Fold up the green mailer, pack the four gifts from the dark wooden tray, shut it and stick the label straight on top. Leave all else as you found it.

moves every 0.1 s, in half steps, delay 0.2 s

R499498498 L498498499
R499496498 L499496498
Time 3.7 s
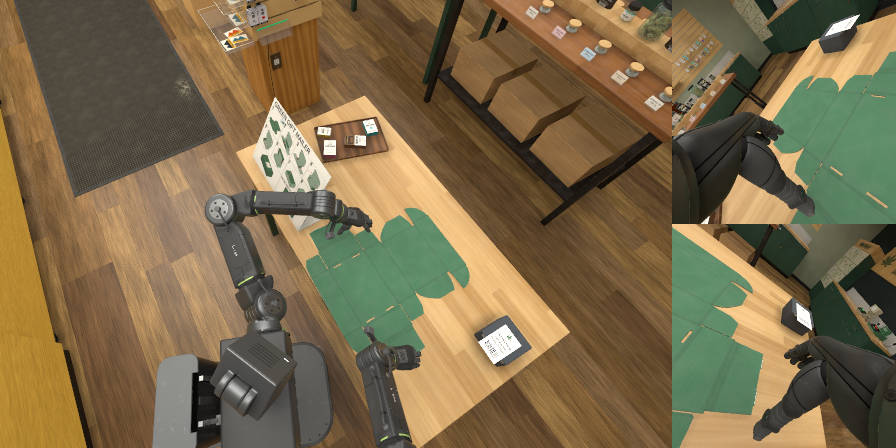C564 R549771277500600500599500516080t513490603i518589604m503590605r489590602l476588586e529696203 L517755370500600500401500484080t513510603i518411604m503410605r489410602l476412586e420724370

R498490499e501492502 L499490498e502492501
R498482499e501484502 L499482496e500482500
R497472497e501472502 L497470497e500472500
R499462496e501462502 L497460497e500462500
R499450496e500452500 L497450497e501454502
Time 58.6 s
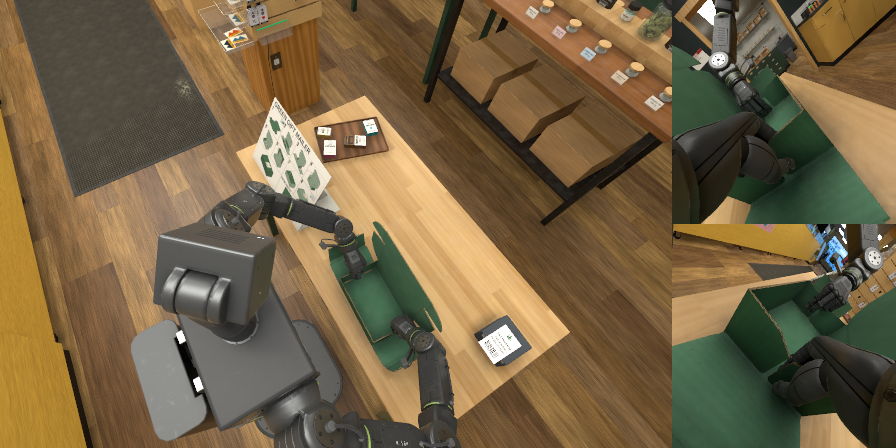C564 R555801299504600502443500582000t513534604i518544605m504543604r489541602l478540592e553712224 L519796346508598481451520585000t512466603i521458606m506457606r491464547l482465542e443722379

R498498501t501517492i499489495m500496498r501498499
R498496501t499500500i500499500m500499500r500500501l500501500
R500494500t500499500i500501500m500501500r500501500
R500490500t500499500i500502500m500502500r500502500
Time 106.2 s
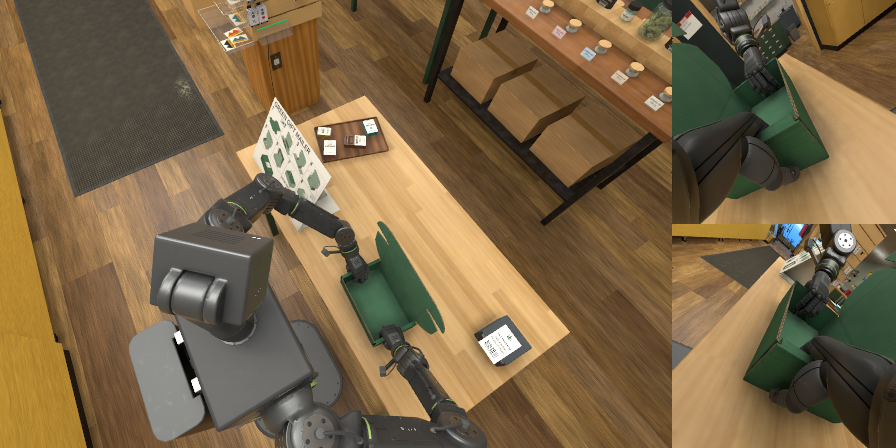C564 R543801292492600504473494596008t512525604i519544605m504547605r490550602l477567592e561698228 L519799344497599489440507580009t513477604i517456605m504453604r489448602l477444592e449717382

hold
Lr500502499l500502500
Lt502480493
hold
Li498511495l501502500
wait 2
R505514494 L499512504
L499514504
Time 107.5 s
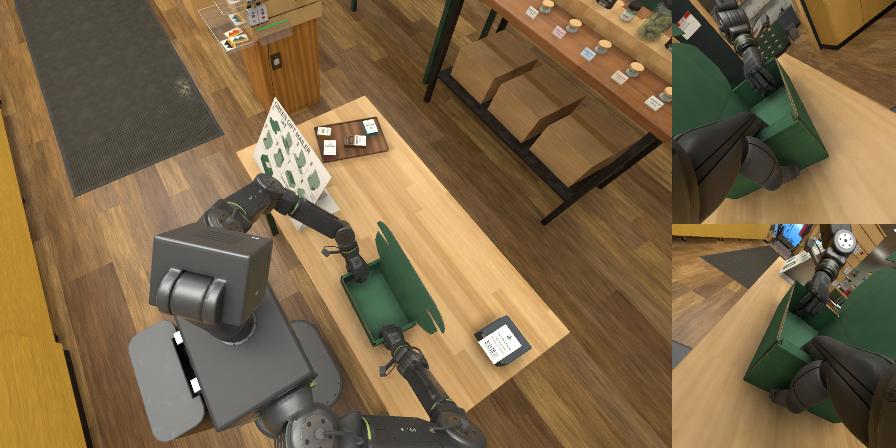C564 R543801292492600504473494596008t512525604i519544605m504547605r490550602l477567592e561698228 L519800344497599490440506580008t513476604i518457605m503454604r489450601l477447592e449717382

L500528500
L500530500
R503514497
L498530501
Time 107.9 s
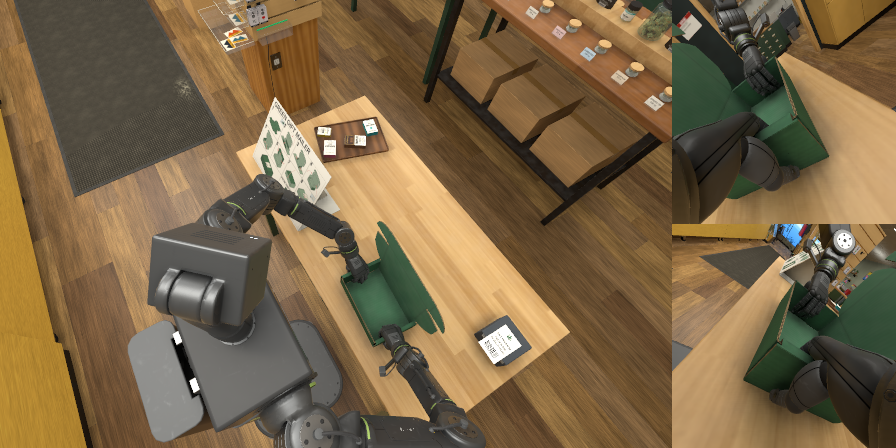C564 R543801292492600504473494596008t512525604i519544605m504547605r490550602l477567592e561698228 L519800344498599490440507580008t513477604i518458605m503454604r489451601l477448592e449717382

hold
hold
hold
hold
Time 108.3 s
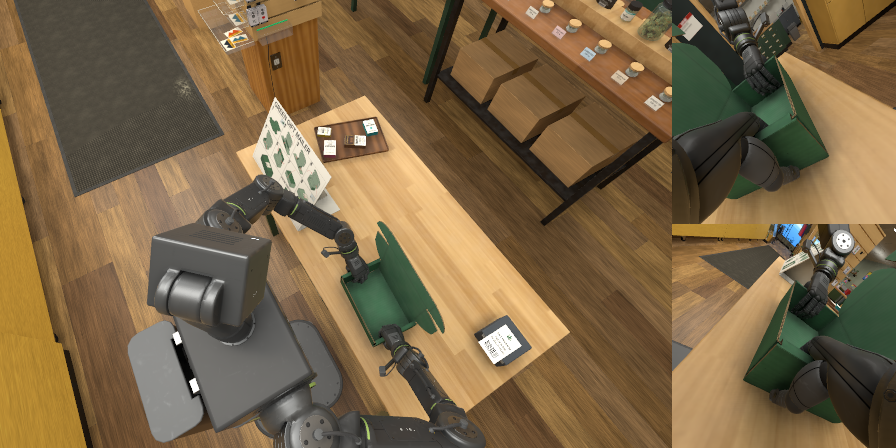C564 R543801292492600504473494596008t512525604i519544605m504547605r490550602l477567592e561698228 L519800344498599490440507580008t513477604i518458605m503455604r489451601l476448592e449718382

hold
R505510496 L498522501
R505508496 L497516503
R507506496 L495510504
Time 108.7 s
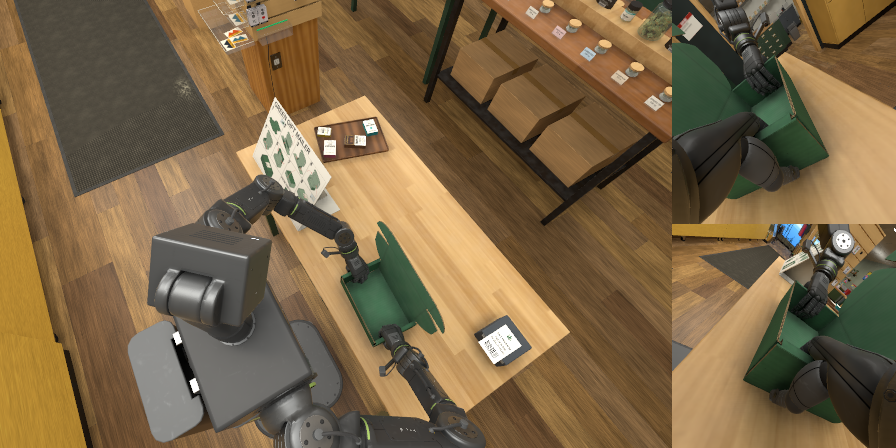C564 R543801292492600504473494596008t512525604i519544605m504547605r490550602l477567592e561698228 L519800344498599490440507580008t513477604i518458605m503455604r489451601l476448592e449718382

R507504496 L495506504
R507502496 L495506504
hold
hold
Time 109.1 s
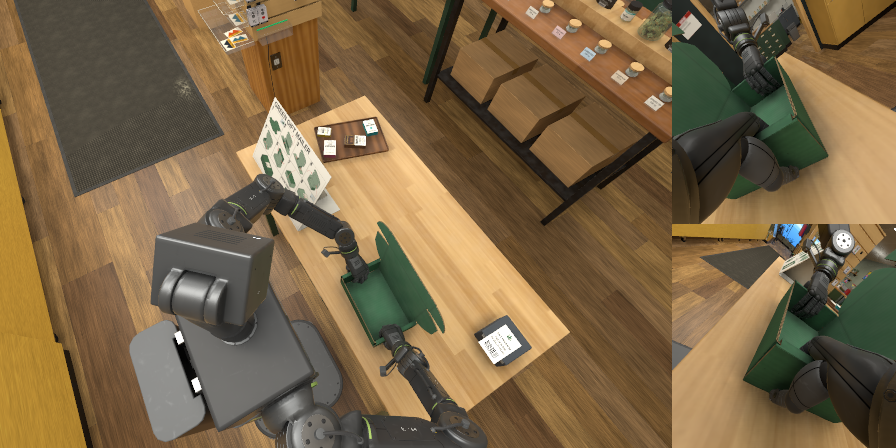C564 R544800292491600504473494596008t512525604i519544605m504547605r490550602l477567592e562698228 L519800344497599490440507580008t512476604i518457605m503454604r489450601l477448592e449718382

hold
R511504495502498508500 L491508497495488504500
R521504494502490508500 L486506488495480504500
R529504493502484508500 L481506479495474504500
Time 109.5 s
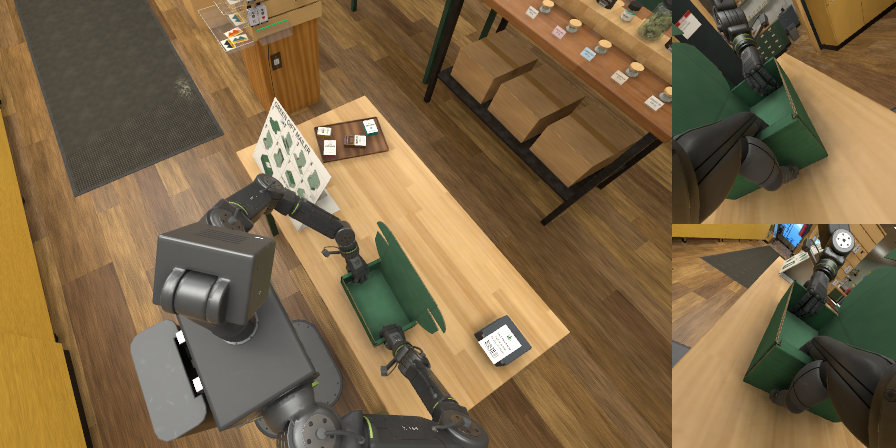C564 R544800292491600504473494596008t512525604i519544605m504547605r490550602l477568592e562697228 L519800344497599489440506580008t512476604i518457605m503454604r489450601l477448592e449717382

R533504490500480506500 L479506473495472504500e481496506
R533506492500480506500 L479506471495470504500e485496507
R535506492500478506500e500498535 L480506468495470504500e487496504
R536506493500478506500e497504530 L480506468494470502500
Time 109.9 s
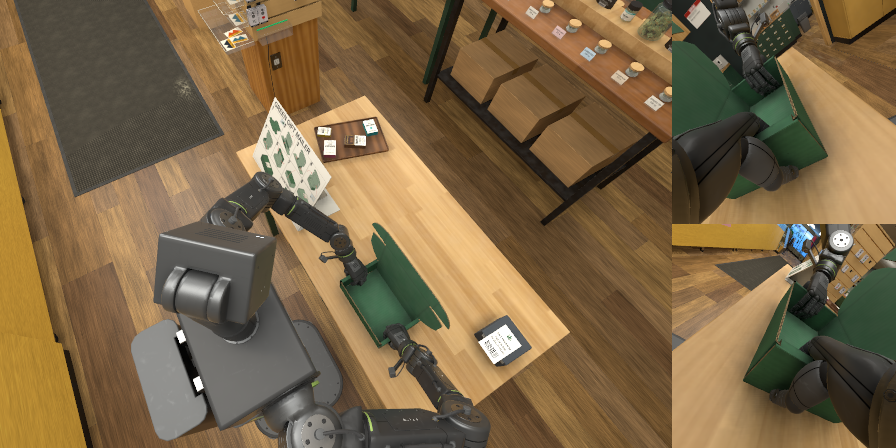C564 R548800292490599503463494593008t512525604i519544605m504547605r490550602l477568592e563695233 L518800341497599490432506573008t512476604i518457605m503453604r489450601l477448592e447717383

R534506494500480506500 L482504468494472502500m500505498l500502499
R525506492500486506500 L484504476492478502500
hold
hold
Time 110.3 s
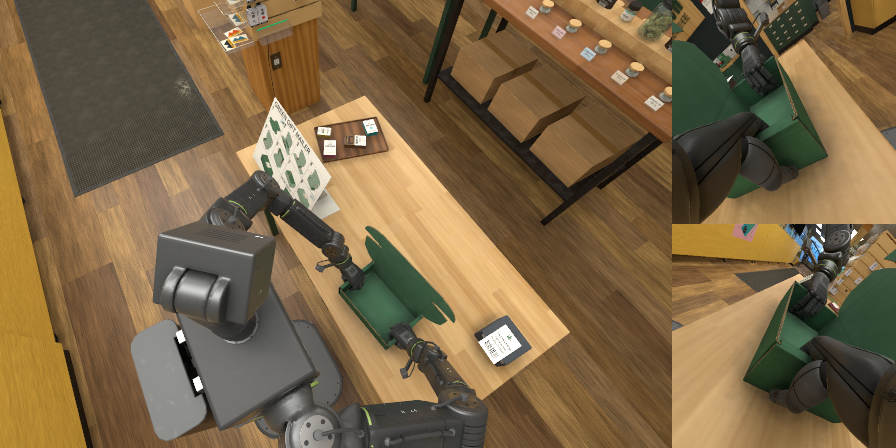C564 R552800292490599502452493587008t512525604i519544605m504547605r490550602l477568592e563694238 L516800337498599490423505564008t512476604i518457605m503453604r489450601l477447592e445716384

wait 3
R505504494t503515495i499492497m500496498l499500500 Lt503485496i499509496m501504498l500501500
R505502494t501505499i499497499m500499499r500499500l499500500 L491502498t501495499i500503499m500501499r500501500l500501500
Rt500499500i500501500m500501500r500501500l500501500e497510490 Lt500501500i500499500m500499500r500499500l500499500
R505500494t500499500i500501500m500501500r500502500 L491500498t500501500i500499500r500498500l500499500
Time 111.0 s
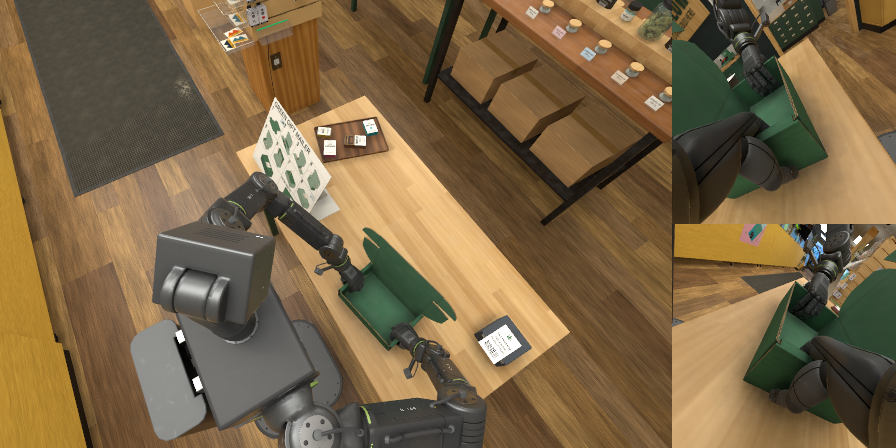C564 R553800292490599502448493585008t512525604i519544605m504547605r490550602l477568592e563694240 L516800335498599489420506560008t511476604i517457605m503453605r489450601l476448592e444717383

R505498494t500498500i500502500m500502500r500502500l501501500 Lt500502500i500498500m500498500r500498500l500498500
R505494494t500498500i500502500m500502500r500503500l500503500e499504484 L494494500t500502500i500498500m500498500r500497500l500497500
R505466494t500495500i500507500m500507500r500505500l500505500e506484473 L494468500t501505500i500492500m500493500r500494500l501496500e490482516
R505436494t500492500i500514500m500511500r500509500l500510498e514460456 L496436501t501508500i500485500m500489500r500490500l501490500
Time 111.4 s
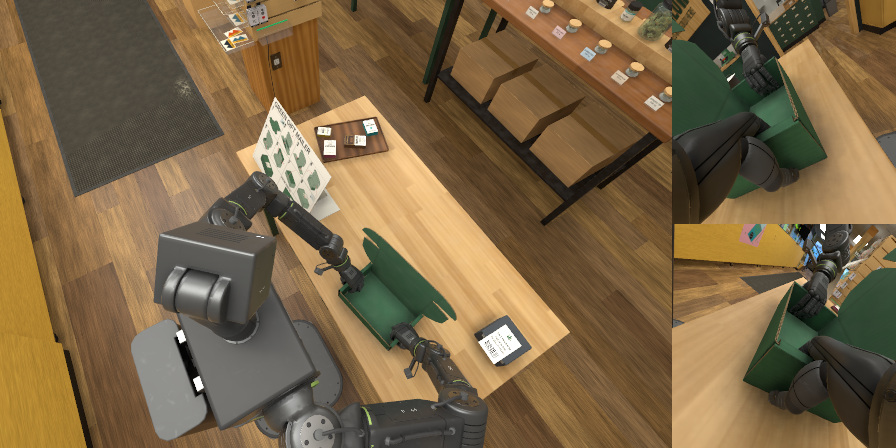C564 R554800292489599501448494585013t512523604i519547606m503550606r490552602l477569592e563694239 L515800335498599488420505560013t511478604i518454605m503451605r489448601l476445592e444717383

R503404497501506504500t501494500l500509497e519432452 L497404503498494499500t501505500i500486499m500490500r500493501l501492500
R499390498501510504500t501498500i499509500l500506498 L501388502499492496500t501501500l501493500
R497390497502522501500t501501500l500501500 L500390506501484498500i500497500l500499500
R496402493502536499500l500497501 L498402513501476498500t500498500l500501500
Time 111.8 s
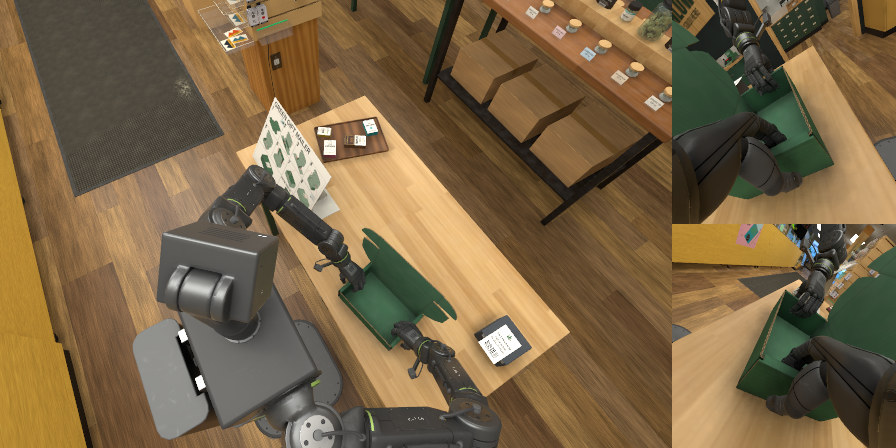C564 R555790291488599501450493586031t512516604i519559606m503560606r490561602l477579590e565688234 L515790335498599487419506559031t512485604i518441605m503441605r489439602l477436592e441713386

R493418492501556498500t500501500l500495502 L498420520503462497500
R492432488503570495500l500495502 L497432526503452497500r500499500
R491440484503580495500l500495501 L497442530505444496500
R491444484502586493500l500497500 L495446531507440496500
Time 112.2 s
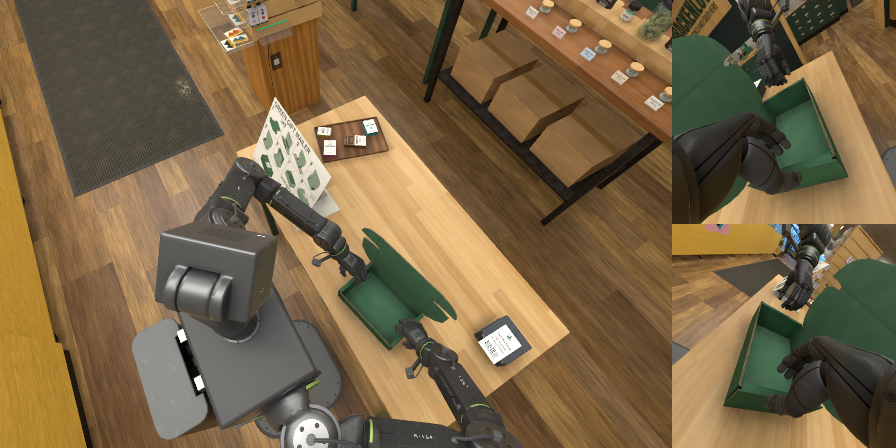C564 R554775291489599504469493595031t513517604i518561606m503561606r490562602l477577591e567675225 L515775338501599488412506547031t512483604i518439605m503439605r489439602l477436592e435709389

R489446485502588493500l500497500e466524400 L495448533507436496500
R491448484502588493500l500496500e460542408 L497448532507436494500
R492448481502588493500l500495500e460548424 L498448534507436494500
R494448481500588494500l500494500e471542452 L498448534507436496500
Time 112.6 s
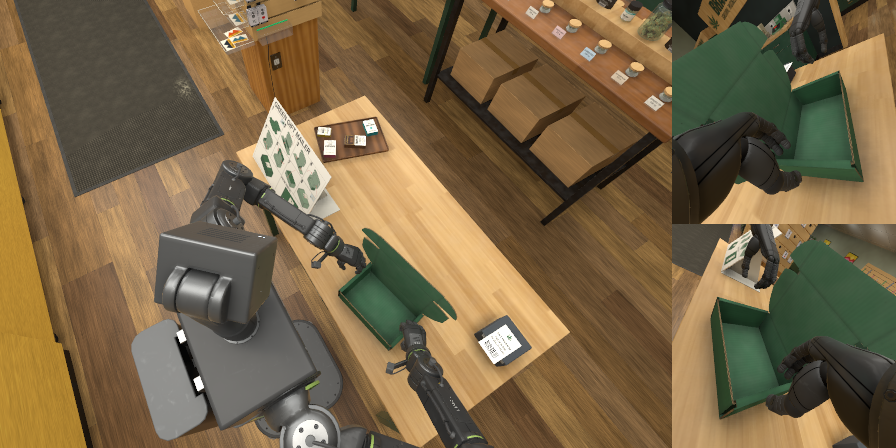C564 R553766289496599509515491599031t513517604i518561606m503561606r490562602l477573592e564674209 L515766343506600492402507516030t512483604i518439605m503439605r489438602l477436592e426710388

R495448483502588491500l500495500 L497448532507436496500
R493450485502584491500l500496500 L497450530507440496500
R495464489502562493500l500497500 L496464522505456496500
R496478493 L498480513
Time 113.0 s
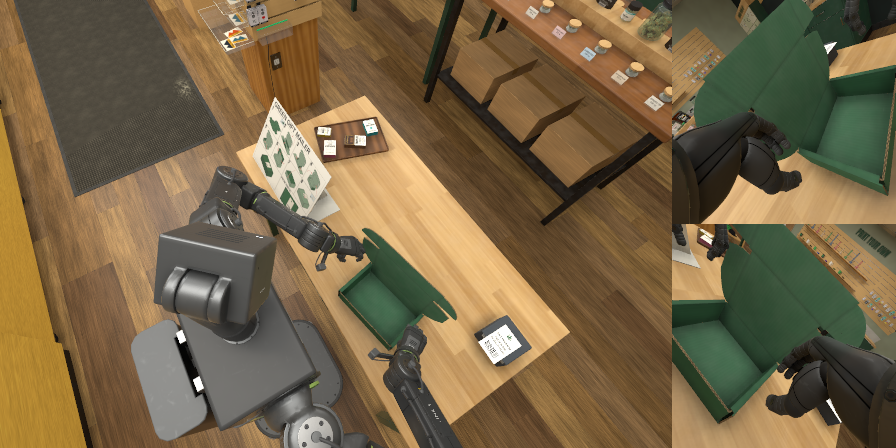C564 R552758286504599510558490581031t513517604i518561606m503561606r490562602l477566592e559681200 L515758348510600498402509482030t512483604i518439605m503439605r489438602l477436592e423712385

hold
hold
R498500499500502500500
hold
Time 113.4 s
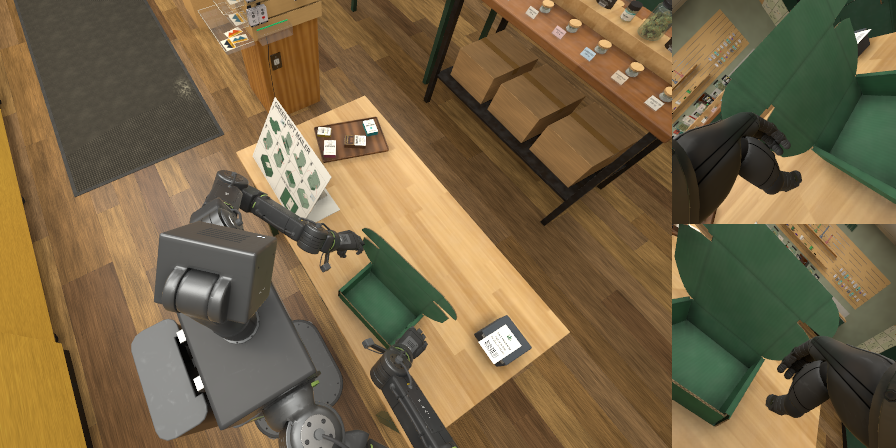C564 R552755285508599509574488567031t513517604i518561606m503561606r490562602l477563592e558684201 L514755351511599502406511468030t512483604i518439605m503439605r489438602l477436592e423715383

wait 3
L496498499
L494498500
hold
hold
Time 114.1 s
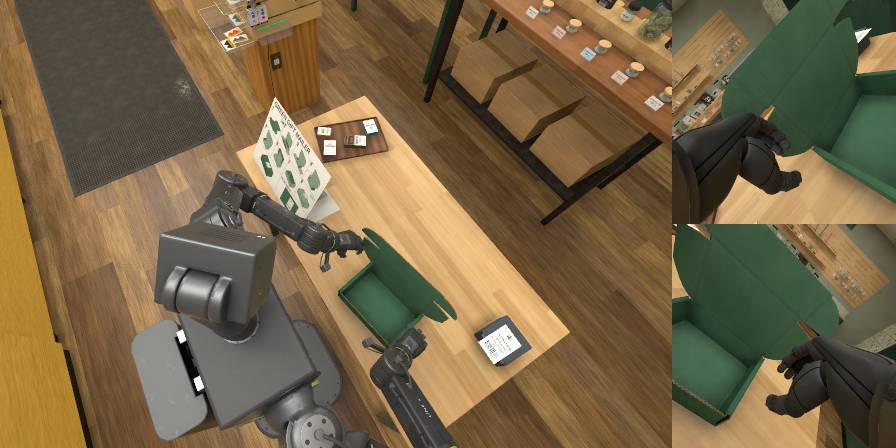C564 R552755285508599509574488566031t513517604i518561606m503561606r490562602l477563592e558684201 L514755351511599502406511468030t512483604i518439605m503439605r489438602l477436592e423715383

hold
hold
B499502499
B498505498
B495509496
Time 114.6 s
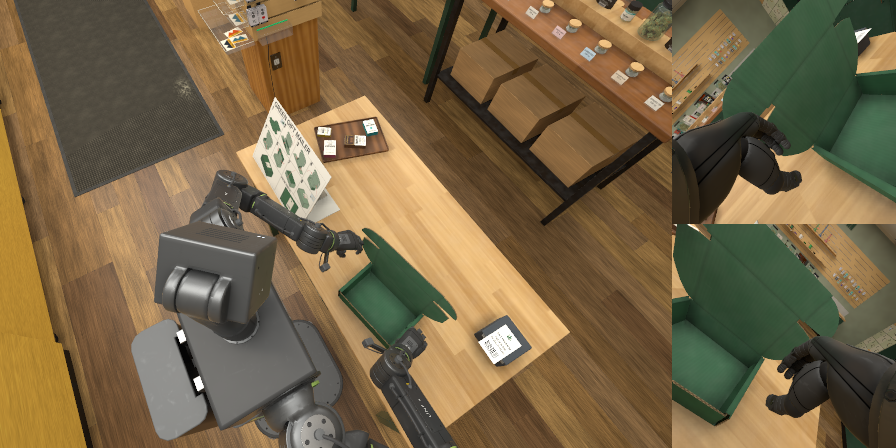C564 R552755285508599509574488566031t513517604i518561606m503561606r490562602l477563592e558684201 L514754351511599502406511468030t512483604i518439605m503439605r489438602l477436592e423715384

B493513494
B491518492
B489522490
B487526488
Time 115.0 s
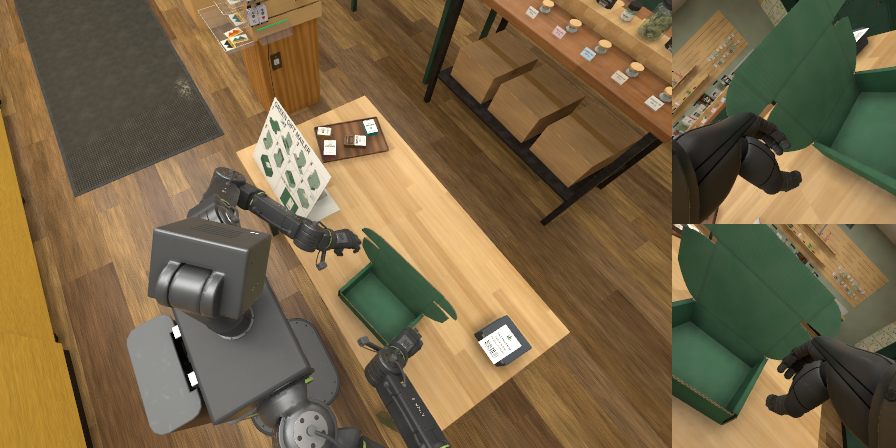C564 R549755286508599509575488565031t513517604i518561606m503561606r490562602l477563592e554684202 L511754352511599502405511469030t512483604i518439605m503439605r489438602l477436592e420715386

B485530487
B484534485
B482537483
B480540482
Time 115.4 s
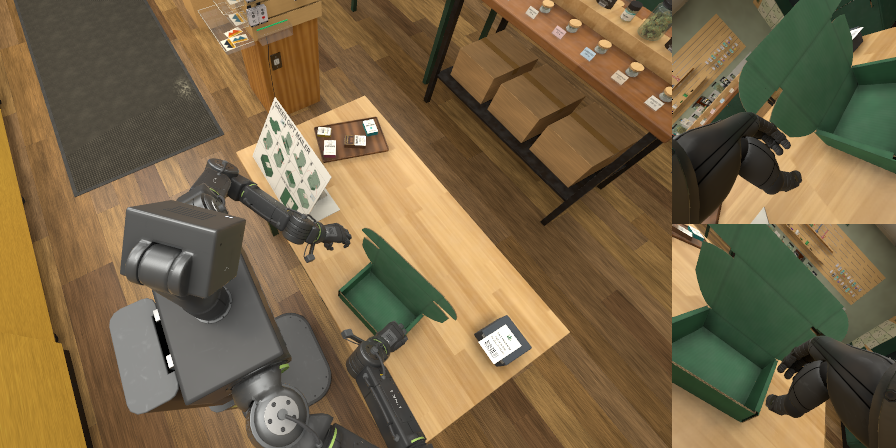C564 R538755290509599509577488562031t513517604i518561606m503561606r490562602l477563592e542684205 L503754357511599501404511473030t512483604i518439605m503439605r489438602l477436592e414715394

B478544481
B477548479
B476551477
B474553476
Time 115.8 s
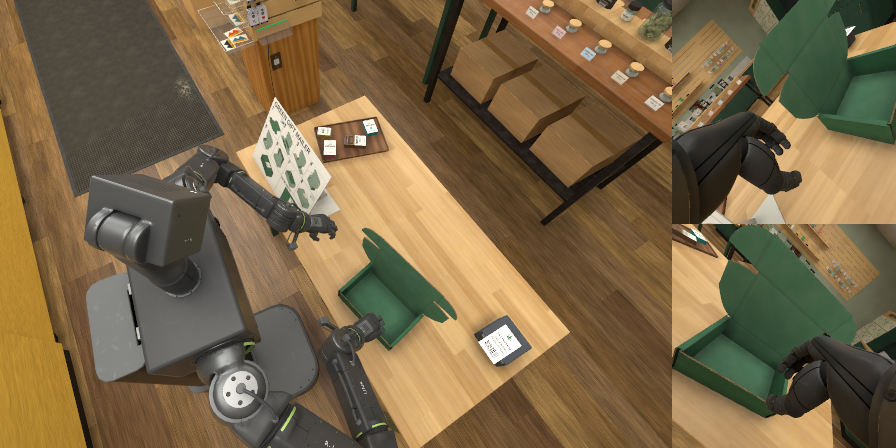C564 R522755296509599508581488558031t513517604i518561606m503561606r490562602l477563592e522684211 L491754365511599501403511478030t512483604i518439605m503439605r489438602l477436592e405715406

B473556475
B472558474
R496498501 B471560473
B470562473
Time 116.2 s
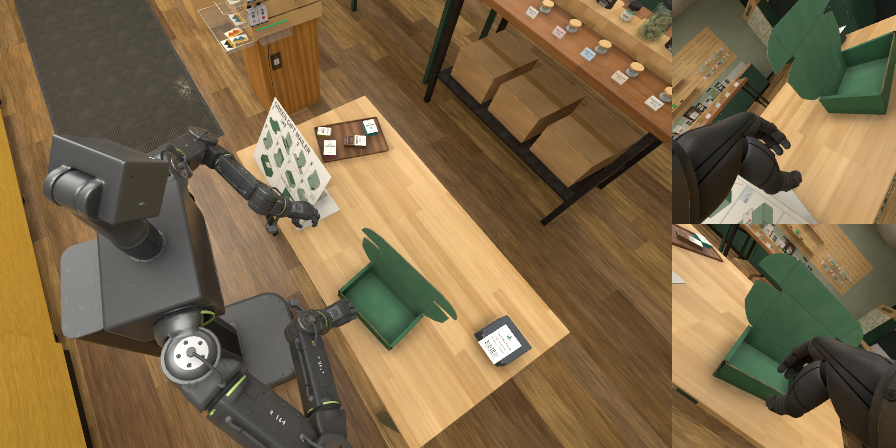C564 R502755306510599508585488552031t513517604i518561606m503561606r490562602l477563592e497684220 L476754377511599500402511485030t512483604i518439605m503439605r489438602l477436592e394715423

B470564472
B469566471
B468567470
B468567470
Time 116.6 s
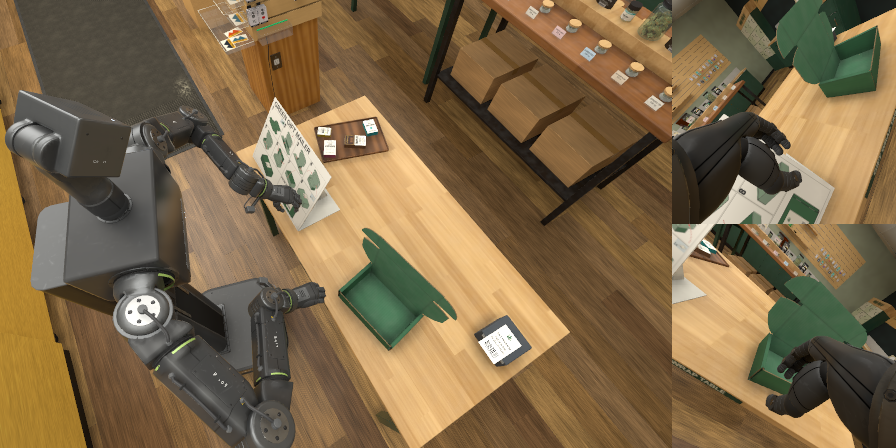C564 R480755318510599507589488545031t513517604i518561606m503561606r490562602l477563592e468684234 L461754392511599499401511494030t512483604i518439605m503439605r489438602l477436592e382715444

B468568470
B467568470
B467568469
B468568469
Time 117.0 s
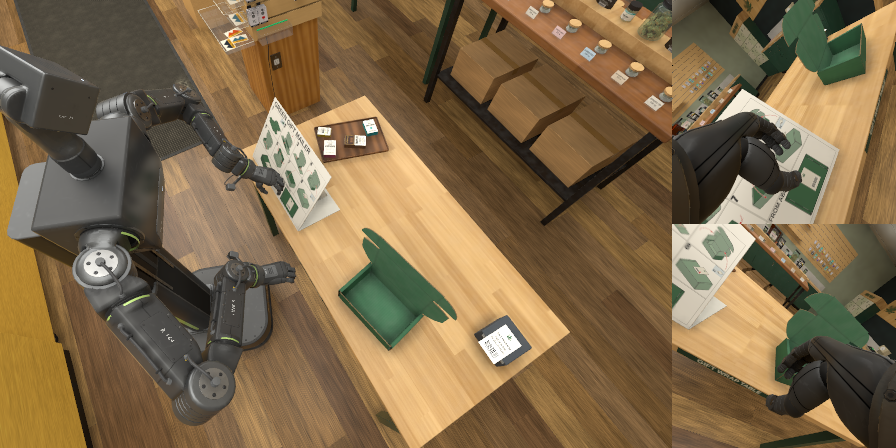C564 R458755334511599506592488536031t513517604i518561606m503561606r490562602l477563592e438684251 L445754409511599498401511503030t512483604i518439605m503439605r489438602l477436592e372715468

B468568470
B468567470
B468566471
B469565471
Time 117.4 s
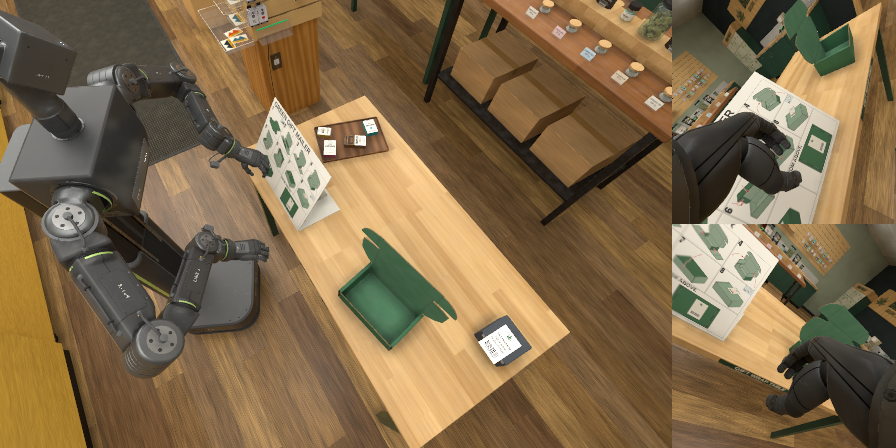C564 R437755352511599505595488528031t513517604i518561606m503561606r490562602l477563592e410684271 L431754427511599497401511512030t512483604i518439605m503439605r489438602l477436592e364715493

B470563472
B471562473
B472560474
B473557474
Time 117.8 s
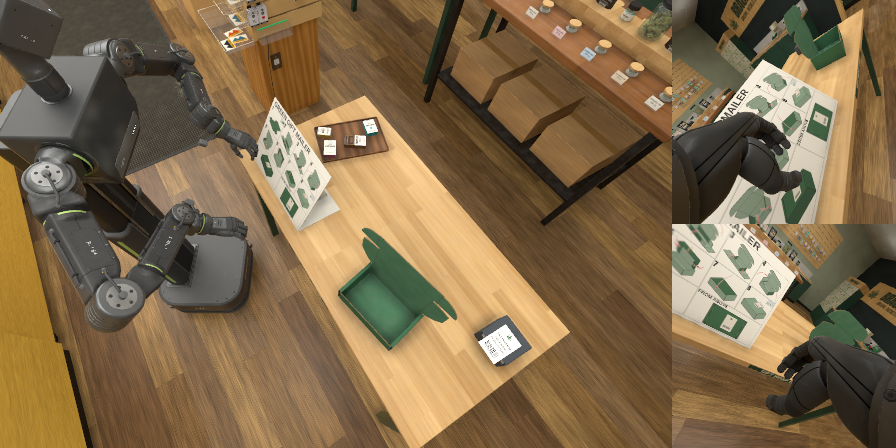C564 R419755370512599504597488519031t513517604i518561606m503561606r490562602l477563592e384684292 L419754446510599496403511520030t512483604i518439605m503439605r489438602l477436592e358715518

B473554475
B474552477
B476549478
B478546480
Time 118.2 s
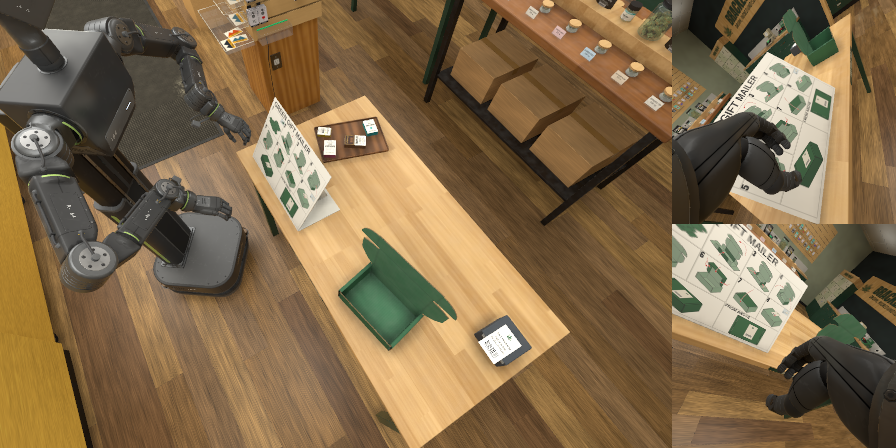C564 R404755388512599503599488512031t513517604i518561606m503561606r490562602l477563592e363684313 L410755464510599495405511528030t512483604i518439605m503439605r489438602l477436592e355715540

B480542481
B481539483
B483535484
B484532486
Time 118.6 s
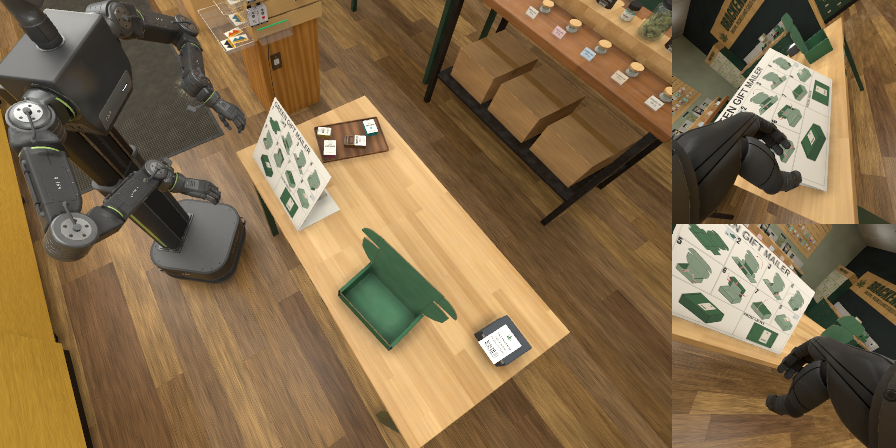C564 R394755403512599502599488506031t513517604i518561606m503561606r490562602l477563592e348684331 L404755478510599494406511533030t512483604i518439605m503439605r489438602l477436592e353715558

B486528487
B488524489
B490520491
B492516493
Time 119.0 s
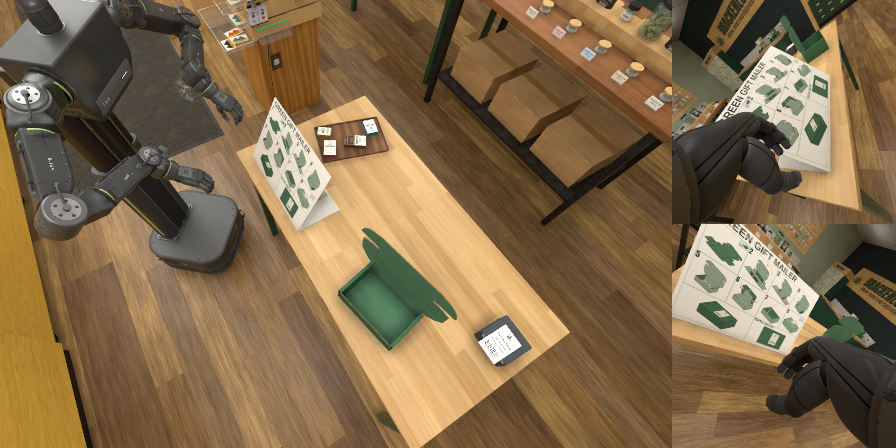C564 R387754413512599501599488502031t513517604i518561606m503561606r490562602l477563592e337684344 L401754488509599494408511537030t512483604i518439605m503439605r489438602l477436592e353715571

B494511495
B497507497
hold
hold
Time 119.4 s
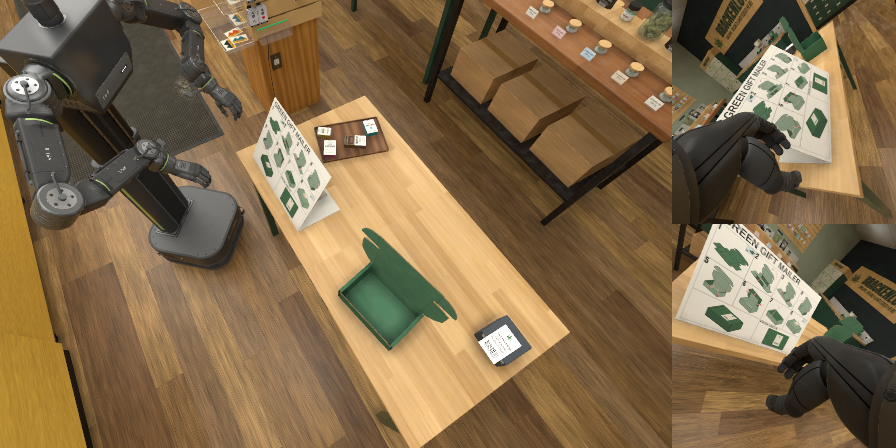C564 R384755418512599501599488500031t513517604i518561606m503561606r490562602l477563592e332684351 L399755493509599494409511539030t512483604i518439605m503439605r489438602l477436592e353715577

hold
hold
hold
hold
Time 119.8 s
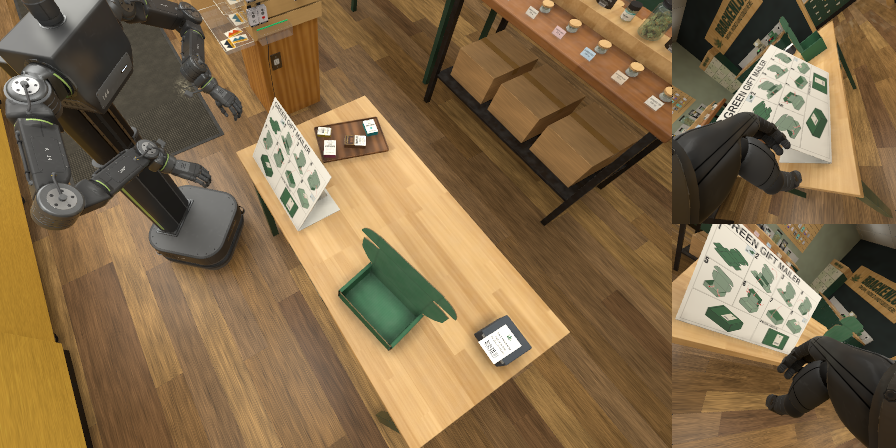C564 R384755418512599501599488500031t513517604i518561606m503561606r490562602l477563592e332684351 L399755492509599494409511539030t512483604i518439605m503439605r489438602l477436592e353715578

hold
hold
hold
hold
B500504498
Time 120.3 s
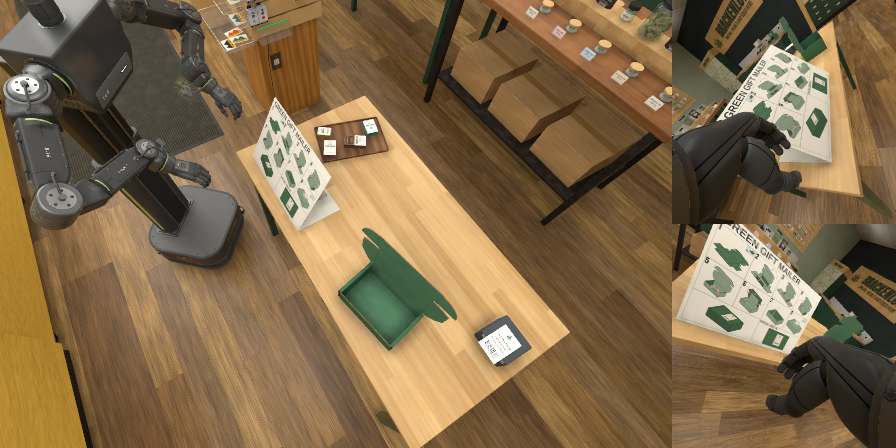C564 R384755418512599501599488500031t513517604i518561606m503561606r490562602l477563592e332684351 L399754492509599494409511539030t512483604i518439605m503439605r489438602l477436592e353715578

B500509495
B501514492
B501519490
B501524487
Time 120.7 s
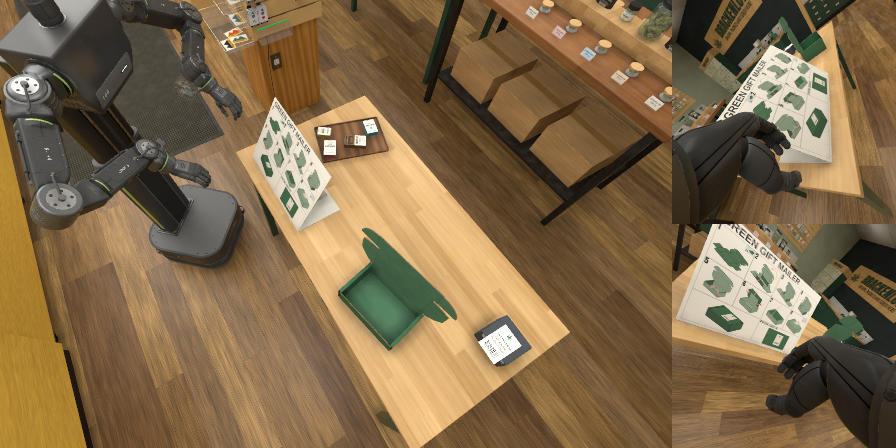C564 R383755418512599502599488499031t513517604i518561606m503561606r490562602l477563592e332684353 L399754493509599494409511540030t512483604i518439605m503439605r489438602l477436592e354715579

B501528484
B502532482
B502537480
B503541478
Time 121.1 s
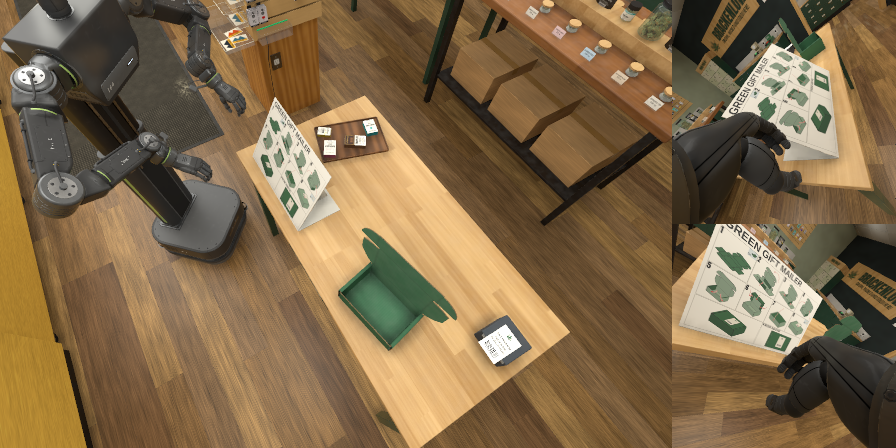C564 R384755425512599501599488495031t513517604i518561606m503561606r490562602l477563592e329684361 L403754499509599494410511543030t512483604i518439605m503439605r489438602l477436592e361715586

B503545475
B503549473
B503552471
B504555470
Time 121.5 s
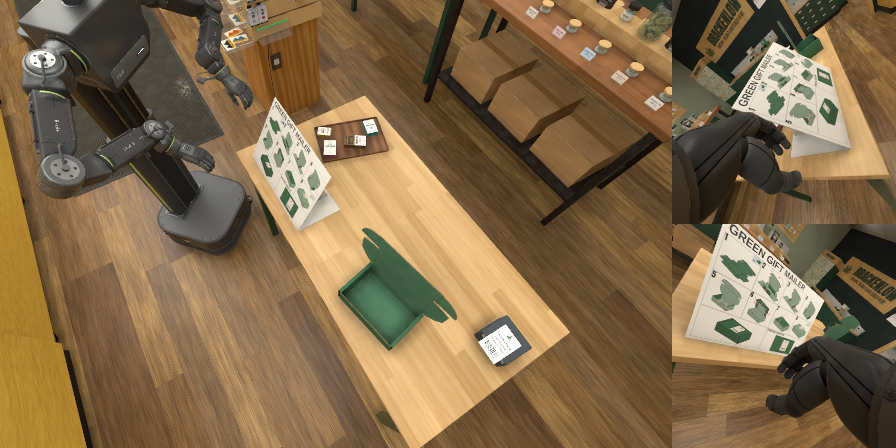C564 R385755436512599500599488489031t513517604i518561606m503561606r490562602l477563592e326684376 L409754508509599493414511549030t512483604i518439605m503439605r489438602l477436592e373715598

B504558468
B504561467
B504563465
B505565464
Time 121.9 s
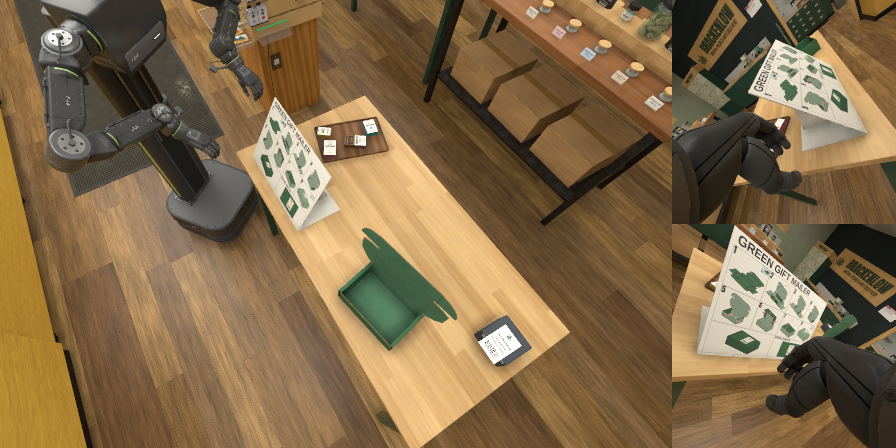C564 R388755451512599499597488480031t513517604i518561606m503561606r490562602l477563592e324684396 L418754521508599492418511557030t512483604i518439605m503439605r489438602l477436592e390715614

B505567463
B505569463
B505569462
B506570461
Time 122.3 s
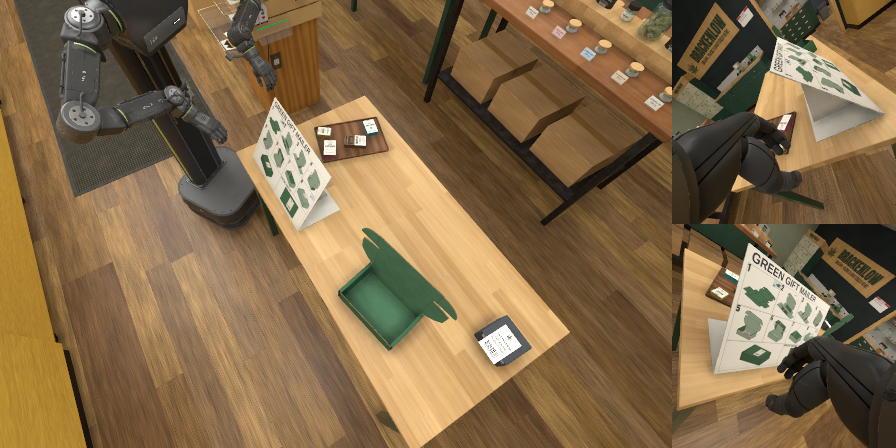C564 R393755469512599498594488469031t513517604i518561606m503561606r490562602l477563592e323684421 L430754535507599492425511565030t512483604i518439605m503439605r489438602l477436592e412715630

B505570461
B505570461
B505570462
B505570462
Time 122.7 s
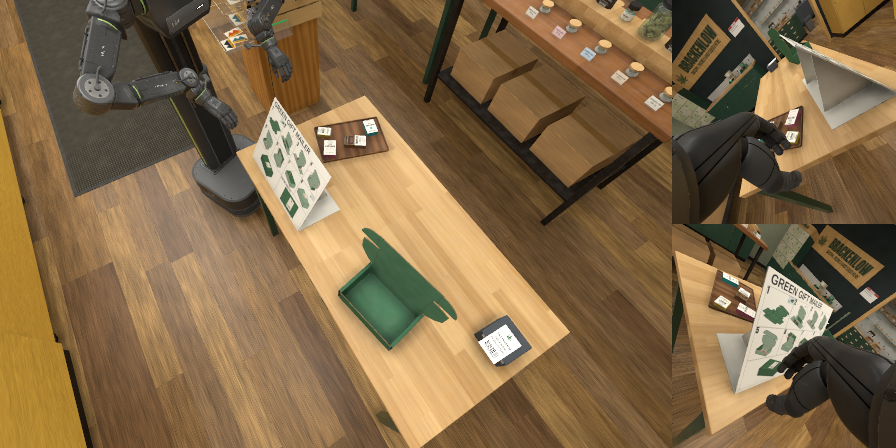C564 R400755487512599496590488459031t513517604i518561606m503561606r490562602l477563592e326684447 L445754548506599491433511573030t512483604i518439605m503439605r489438602l477436592e439715645

B505568462
B505566463
B505565464
B505563466
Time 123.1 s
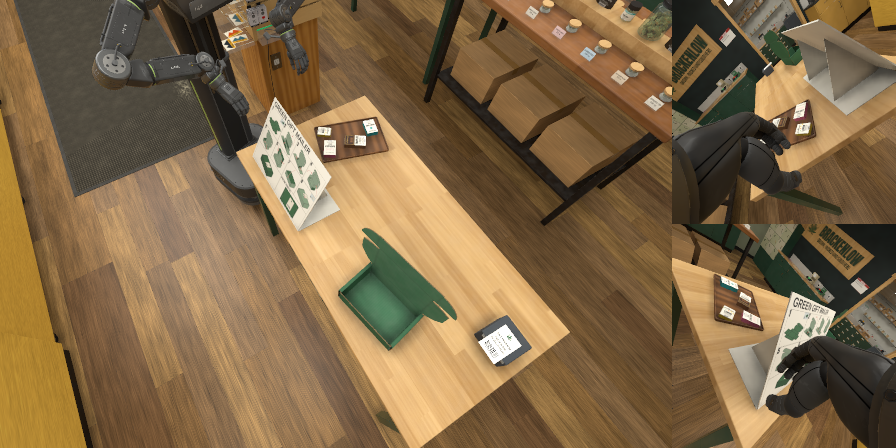C564 R410755504511599495585488449031t513517604i518561606m503561606r490562602l477563592e331684473 L461754559505599490442511581030t512483604i518439605m503439605r489438602l477436592e466715656

B504561467
B504558468
B504555469
B503552471
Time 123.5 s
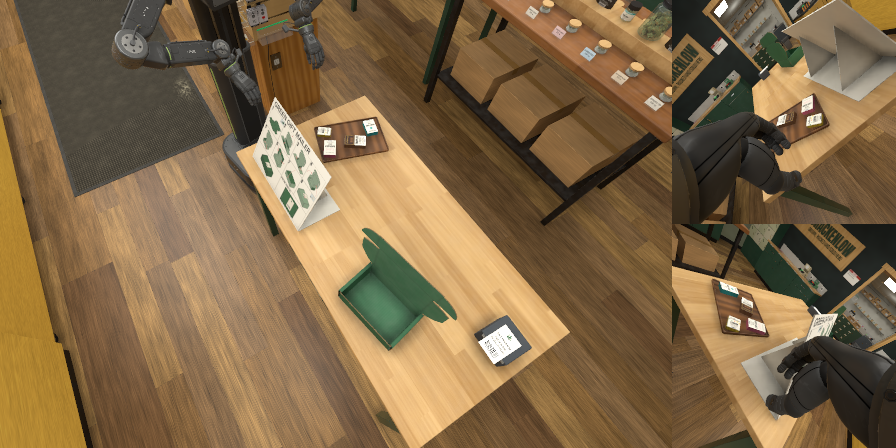C564 R420755518510599494579488440031t513517604i518561606m503561606r490562602l477563592e339684496 L477755568504599490451511586030t512483604i518439605m503439605r489438602l477436592e492715664

B503548474
B503544476
B503540478
B502537480
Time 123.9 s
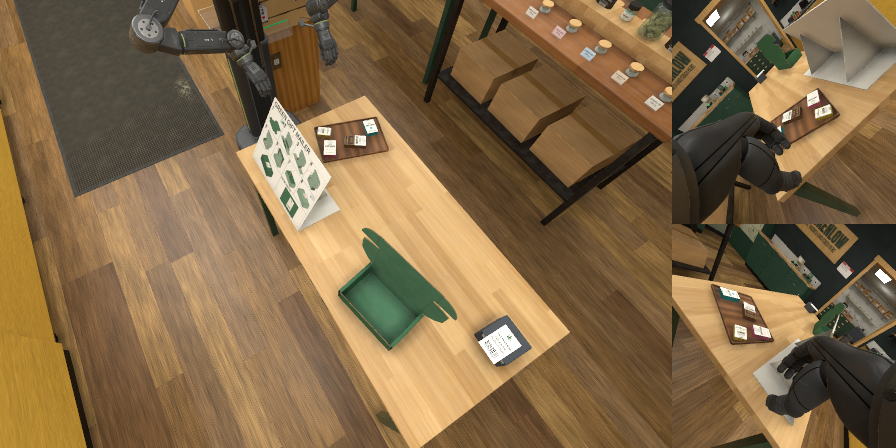C564 R430755529510599493573488433031t513517604i518561606m503561606r490562602l477563592e346684514 L491755574503599489458511590030t512483604i518439605m503439605r489438602l477436592e514715668

B501533482
B501528484
B501523487
B501518490
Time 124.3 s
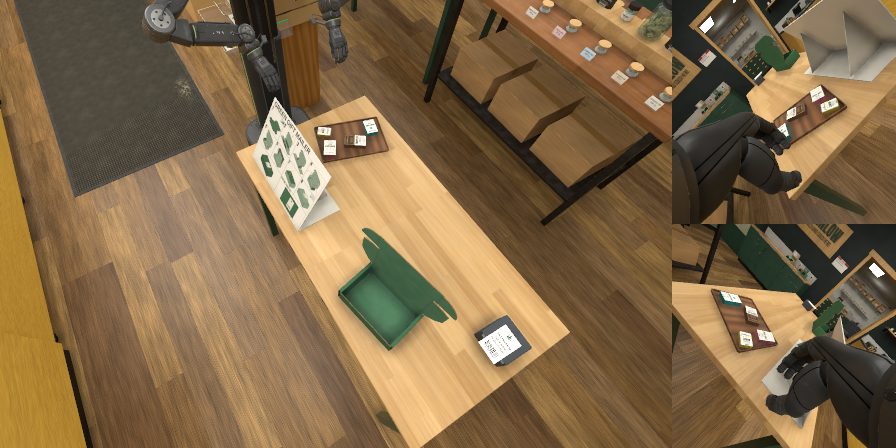C564 R437755536509599492569488429031t513517604i518561606m503561606r490562602l477563592e353684526 L501755577502599489464511593030t512483604i518439605m503439605r489438602l477436592e530715670

B501513493
B501508496
B501504498
B505504499
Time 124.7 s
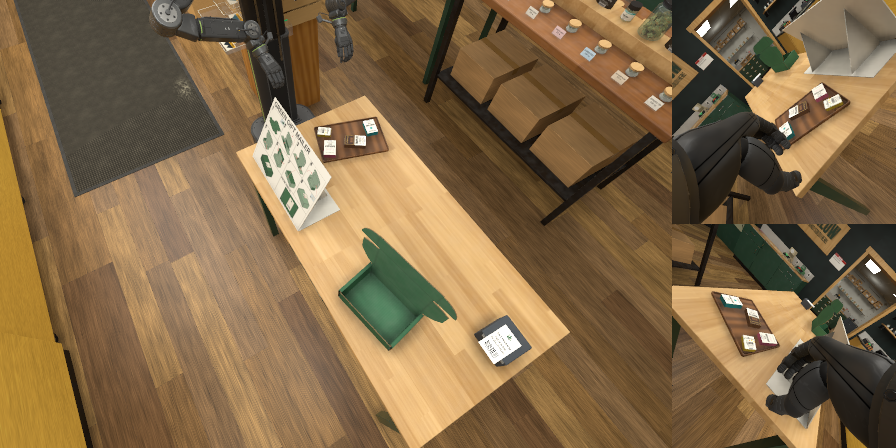C564 R441755540509599492567488427031t513517604i518561606m503561606r490562602l477563592e357684533 L506755579502599489467511594030t512483604i518439605m503439605r489438602l477436592e538715670

B516510497
B528517495
B539524494
B546528494
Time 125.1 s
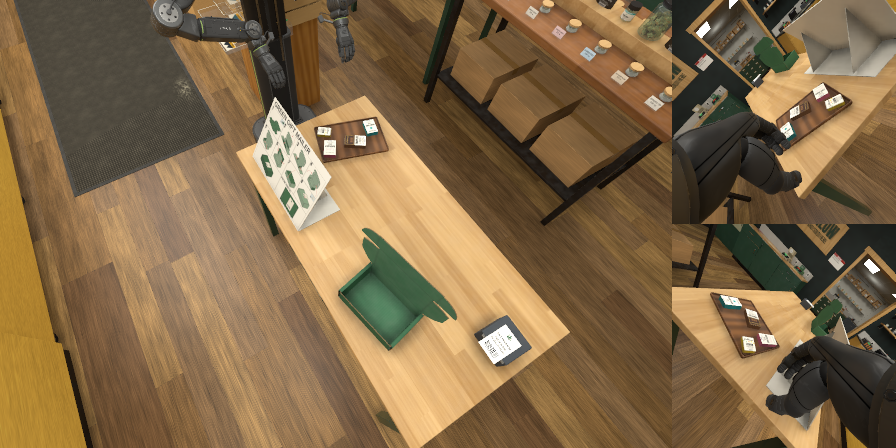C564 R443754539510599492566487426031t513517604i518561606m503561606r490562602l477563592e360684532 L508754578502599489468511594030t512483604i518439605m503439605r489438602l477436592e542715668

B550530493
B550530492
B546528492
B539523494
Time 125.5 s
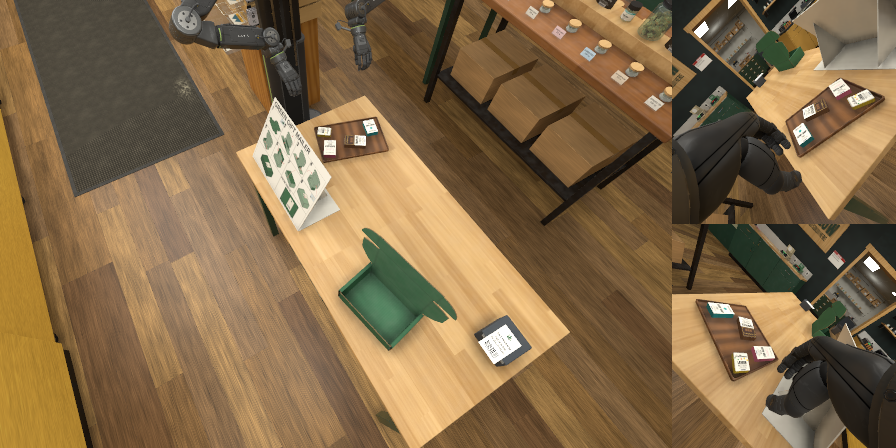C564 R462755528509599492565488425031t513517604i518561606m503561606r490562602l477563592e377684523 L528755565501599489469511595030t512483604i518439605m503439605r489438602l477436592e562715656

B529517496
B517511497
hold
hold
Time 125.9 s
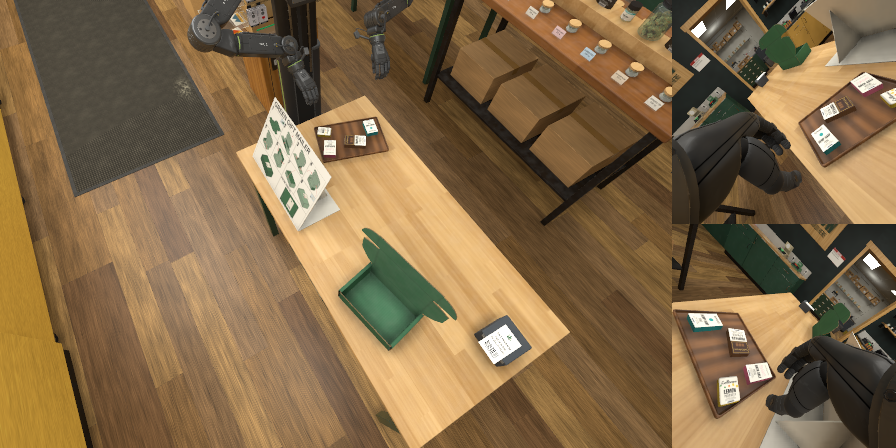C564 R478755517509599492564488424031t513517604i518561606m503561606r490562602l477563592e392684514 L544755553501599489471511595030t512483604i518439605m503439605r489438602l477436592e579715644

hold
hold
hold
hold
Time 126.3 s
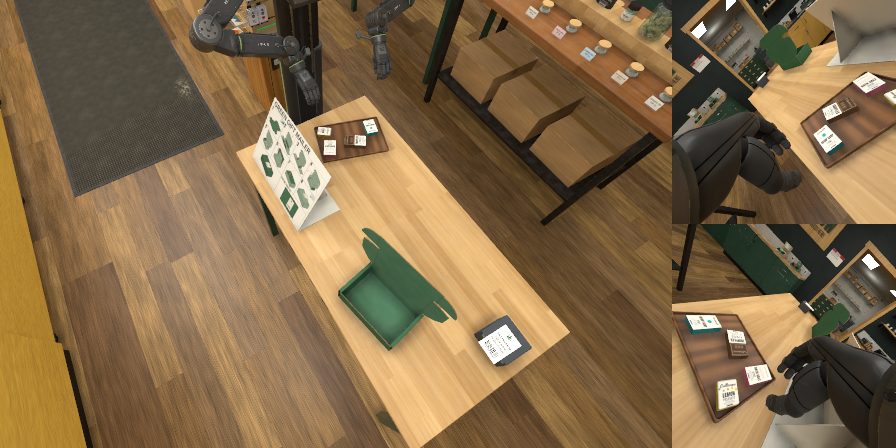C564 R477754518509599491563488424031t513517604i518561606m503561606r490562602l477563592e393684514 L544754553501599489472511595030t512483604i518439605m503439605r489438602l477436592e581715643

hold
hold
hold
hold
